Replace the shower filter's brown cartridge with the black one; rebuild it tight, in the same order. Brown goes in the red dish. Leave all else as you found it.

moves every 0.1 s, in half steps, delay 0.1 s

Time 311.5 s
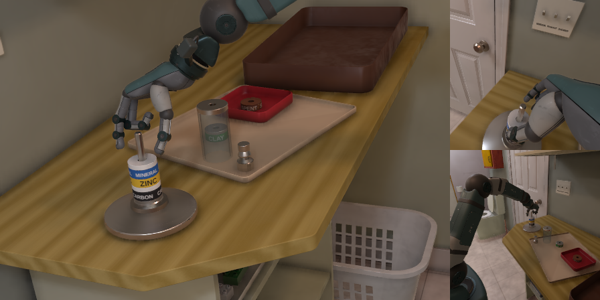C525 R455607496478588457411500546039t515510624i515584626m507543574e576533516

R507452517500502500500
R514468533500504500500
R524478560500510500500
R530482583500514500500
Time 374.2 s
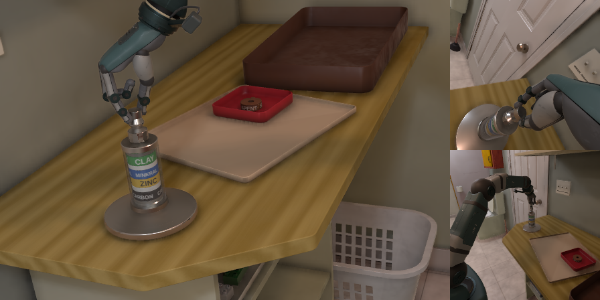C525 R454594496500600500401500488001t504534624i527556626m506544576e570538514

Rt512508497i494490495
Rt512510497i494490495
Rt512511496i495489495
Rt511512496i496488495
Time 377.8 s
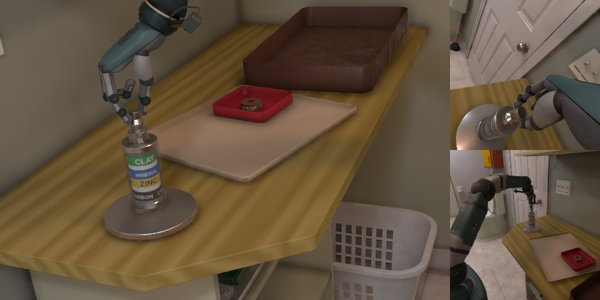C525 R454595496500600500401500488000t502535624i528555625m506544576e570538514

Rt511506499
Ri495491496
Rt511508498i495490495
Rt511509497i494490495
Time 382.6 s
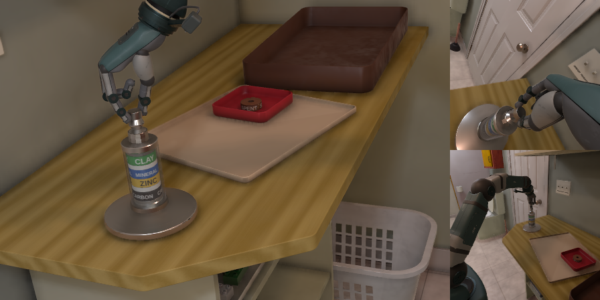C525 R454595496500600500401500488002t505533625i526557626m506544576e570538514

Rt502506499i499494498
Rt497499500i503500500
Rt496497500i504502500
Rt499495500i500504500
Rt505494500i494506500
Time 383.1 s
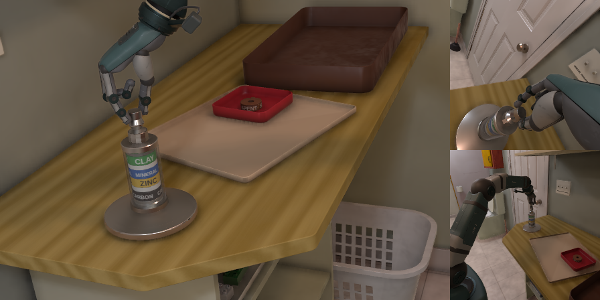C525 R454595496500600500401500488004t501532624i529558626m506544576e570538514

Rt511494500i489506500
Rt512495500i489505500
Rt499501500i501500500
Rt503501500i497503500m500499499
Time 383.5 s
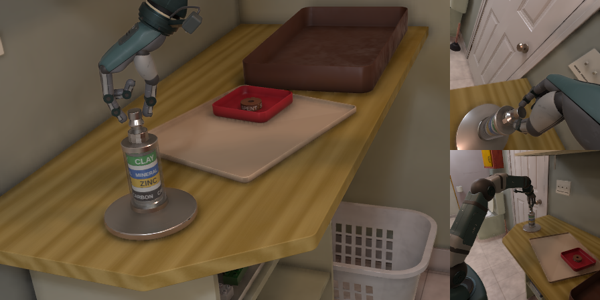C525 R454595496500600500401500488014t512525625i518564626m506544576e570538514

Rt503501500i497503500m500499498
Rt506508500i495497500
Rt503507500
Rt502502500i500493500
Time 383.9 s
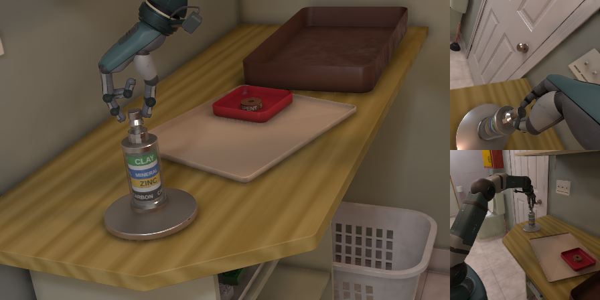C525 R454595496500600500401500488011t514528625i516565626m506543574e570538514

Rt501500499i500493499
Rt501509498i500493498
Rt502517496i502489496m500500497
Rt503522494i503485494
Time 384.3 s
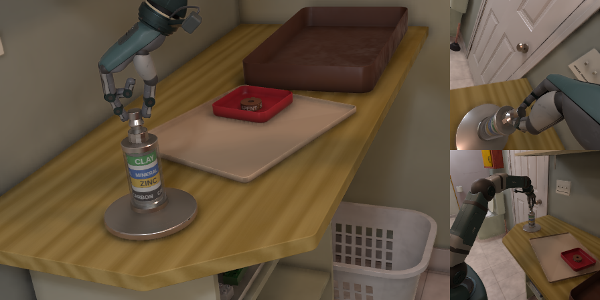C525 R454595496500600500401500488009t514528625i515561626m506543574e570538514

Ri503484494m500500497
Rm500500497
Rm500500497
Rm500500497
Rt501510498i501491498m500500501
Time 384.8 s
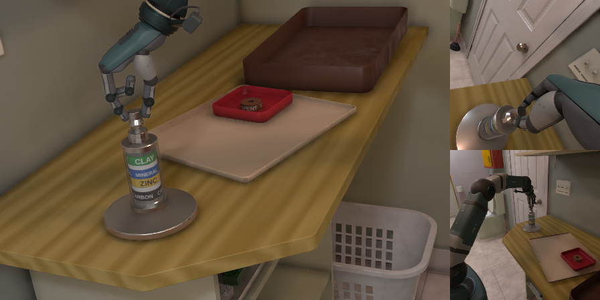C525 R454595496500600500401500488007t514530625i516561626m506544569e570538514

Rt500500499i500500499m500500503
Rt500495500i501505500m500500504
Rt497497500i504504500m500500504
Rt491500500i508501500
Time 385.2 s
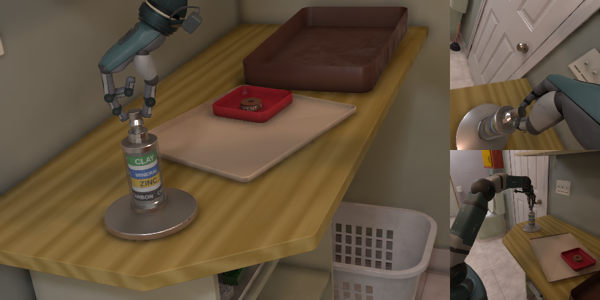C525 R454595496500600500401500488011t514527625i516562625m506544571e570538514

Rt487505500i511496500m500501502
Rt488507500i511493500m500501502
Rt495508500i506492500
Rt503509500i499491499m500500502
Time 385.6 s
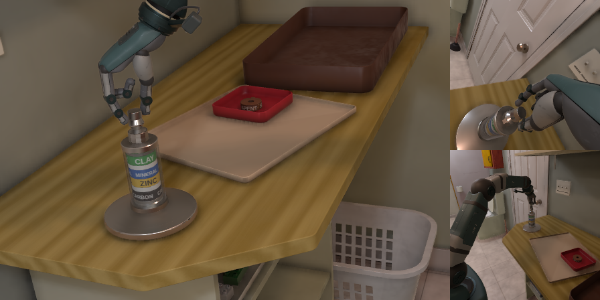C525 R454595496500600500401500488007t500530625i530560626m506544575e570538514

Rt508511499i494489497
Rt509510499i493490497
Rt509506500i495493498
Rt510505499i495493497
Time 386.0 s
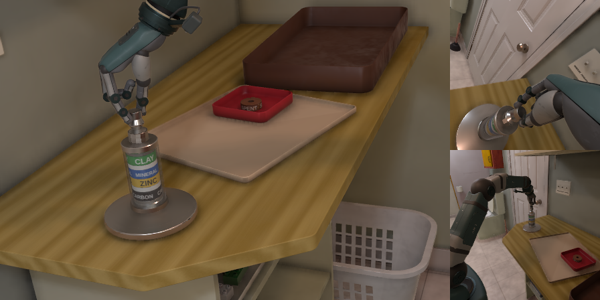C525 R454595496500600500401500488000t502536625i528555626m506544576e570538514

Ri495493497
Rt511506498i495493496m500500501
Rt511507498i494493496
Rt511508497i494492496
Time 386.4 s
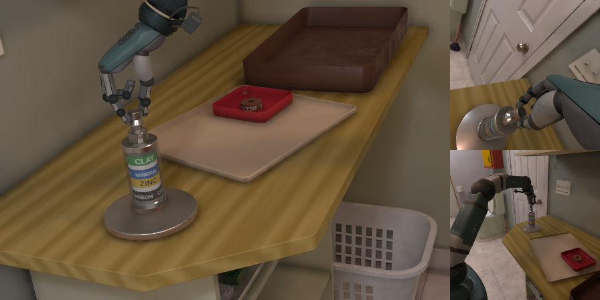C525 R454595496500600500401500488004t506532625i524558626m506544577e570538514

Rt511510498i495491497
Rt510511497
Ri499490497
Rt503499500i498502500
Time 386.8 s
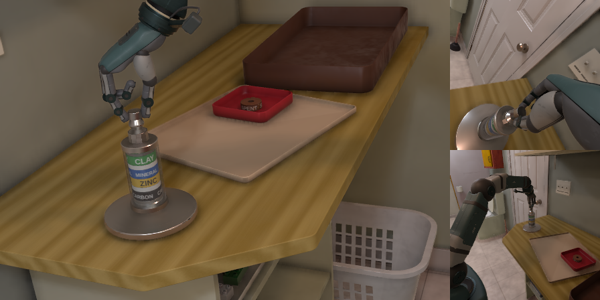C525 R454595496500600500401500488008t512529625i517560626m506544577e570538514

Rt502496500i499505500
Rt500497500i501505500
Rt494499500i506502500
Rt488503500i511497500
